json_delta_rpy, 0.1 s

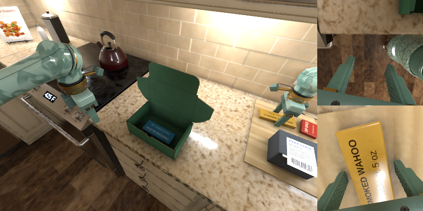R 527 -549 24, 0 0 -100, 89 -46 0, 75. L 438 236 148, 1 0 -100, -71 -70 -1, 50. Base. Head 0 46. Camera 130 0 511, 70 0 -72, 0 -100 0

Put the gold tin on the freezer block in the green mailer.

{"right": {"position": {"x": 0.6, "y": 0.0, "z": 0.2}, "rotation": {"roll": 0.0, "pitch": 0.0, "yaw": 0.3}, "grip": 0.42}}
